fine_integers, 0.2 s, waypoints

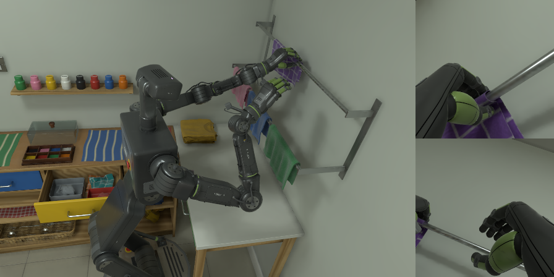R 501 -140 859, 97 23 -9, 9 2 100, 35, tips 15 22 124, 21 72 125, 4 72 125, -12 72 122, -28 75 110. L 692 27 885, 97 -16 -16, -16 2 -99, 3, tips 13 -36 126, 21 -57 126, 3 -52 127, -13 -59 122, -28 -63 109. Base. Camera -199 -962 1383, 36 71 -60, 92 -39 10
50102,-13958,85942,11501,14539,13291,3535,1505,2160,12439,2126,7222,12515,369,7169,12538,-1205,7196,12201,-2753,7457,10951,69219,2696,88542,-12403,14492,-12406,282,1316,-3641,12565,2113,-5690,12578,338,-5156,12662,-1302,-5898,12202,-2815,-6298,10942,0,0,0

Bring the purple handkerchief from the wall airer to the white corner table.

50022,-13967,85983,11492,14539,13289,3557,1522,2204,12443,2121,7184,12512,375,7088,12531,-1203,7206,12199,-2756,7395,10950,68856,1856,88628,-12374,14487,-12441,0,1592,-4556,12268,2085,-5266,12451,373,-4770,12496,-1257,-5684,12098,-2765,-6148,10889,-4,1,3
